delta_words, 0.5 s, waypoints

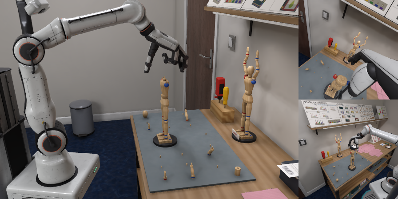R 61 316 1229, -2 98 17, 99 0 15, 136, tips 22 -14 176, 33 147 178, 9 144 178, -14 57 93, -31 55 84. Camera 697, -1 35 94, 100 3 0

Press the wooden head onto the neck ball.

R left 2 down 1 away 6 tipaway 0 close 15t500514501i500492501m500494499r500500499l500500500
